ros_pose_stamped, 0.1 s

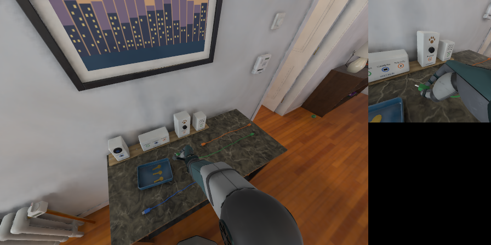R 41 637 100, -45 36 -82, 62 78 0, 3, tips 17 33 125, 16 59 126, 6 45 63. Base. Head 75 45. Camera -34 252 769, 18 68 -71, 97 -26 0
pose: {position: {x: 0.0415, y: 0.6366, z: 0.1000}, orientation: {x: -0.315, y: -0.899, z: -0.100, w: 0.286}}
gripper: {position: 0.0034}
thumb: {thumb_x: 0.0166, thumb_y: 0.0334, thumb_z: 0.1246}
index: {index_x: 0.0162, index_y: 0.0587, index_z: 0.1263}
middle: {middle_x: 0.0064, middle_y: 0.0449, middle_z: 0.0626}
base: {forward: 0.0000, left: 0.0000, turn_left: 0.000}
head: {pan: 1.308, tilt: 0.787}

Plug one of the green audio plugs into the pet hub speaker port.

pose: {position: {x: 0.0386, y: 0.6362, z: 0.1005}, orientation: {x: -0.315, y: -0.900, z: -0.101, w: 0.284}}
gripper: {position: 0.0000}
thumb: {thumb_x: 0.0178, thumb_y: 0.0424, thumb_z: 0.1223}
index: {index_x: 0.0176, index_y: 0.0489, index_z: 0.1232}
middle: {middle_x: 0.0063, middle_y: 0.0449, middle_z: 0.0627}
base: {forward: -0.0319, left: -0.0005, turn_left: 0.041}
